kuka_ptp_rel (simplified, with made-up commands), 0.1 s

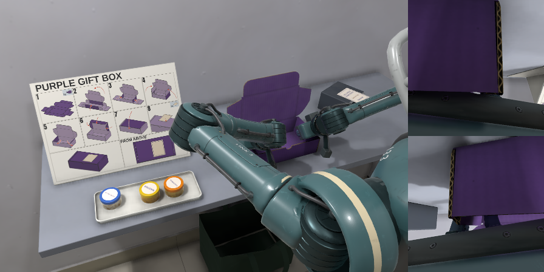R joints 92 28 -113 106 38 -74 93, 552 -111 874, 70 -12 -71, 2 99 -14, 21. L joints 98 24 -122 103 39 -64 97, 567 107 867, 71 7 -70, 4 99 13, 14. Torso joints 358. Base. Camera -182 501 1569, 74 -26 -62, -34 -94 -1

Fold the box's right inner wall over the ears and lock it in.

R: PTP_REL {A1 -0.86, A2 -0.34, A3 -0.44, A4 -1.53, A5 -0.90, A6 1.15, A7 -0.25}
R: GRIP(20.8)
L: PTP_REL {A1 -1.35, A2 -0.40, A3 -0.30, A4 -1.00, A5 -1.19, A6 0.41, A7 0.56}
L: GRIP(13.6)
SET_torso({t1 6.3})
